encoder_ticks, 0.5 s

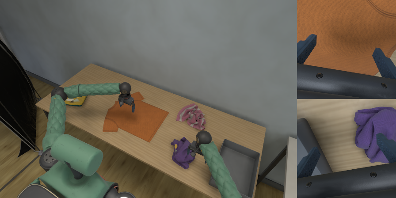R joints 95 78 -84 123 -83 98 -134, 597 -438 162, 0 0 -100, 0 100 0, 110. L joints 94 49 -83 112 96 -98 64, 713 197 169, 0 0 -100, 0 100 0, 110. Torso joints 531. Base. Camera -142 -496 1332, 62 36 -70, 51 -86 1
3130,2936,1091,3450,1099,3166,521,110,3113,2603,1104,3324,3135,934,2774,110,531,0,0,2048

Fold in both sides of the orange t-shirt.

3126,2906,1095,3458,1103,3164,611,102,3110,2617,1107,3340,3136,931,2726,101,531,0,0,2048
